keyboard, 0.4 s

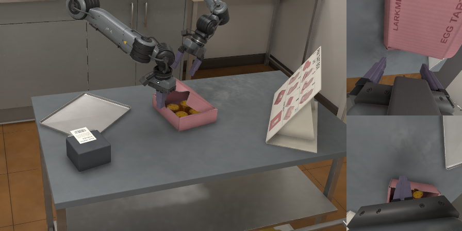R 9 889 1573, -1 100 7, -80 -5 60, 0. L 97 866 1848, -41 88 -24, -76 -48 -45, 94. Base. Camera 1006, 3 51 86, 100 -6 0

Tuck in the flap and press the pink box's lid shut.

R> a24 w41 k3 e16 z4
